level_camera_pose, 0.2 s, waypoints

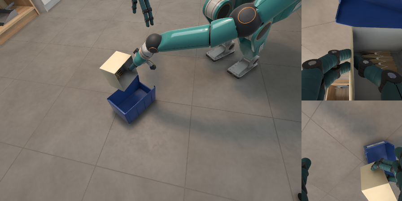R -68 363 735, 0 100 0, 53 0 -85, 126, tips 0 -75 146, 12 74 147, -12 74 147. L -132 540 579, -53 79 31, -51 0 -86, 0, tips 0 7 145, 12 -7 146, -12 -7 146. Camera 763, -5 83 56, 100 6 0
R483591434500600500553500415126t500500500i500500500m500500500 L467635395447579531449500414000t500500500i500500500m500500500

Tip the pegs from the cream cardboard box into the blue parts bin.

L467635395446578532449500414000t500478487i500516492m500517492
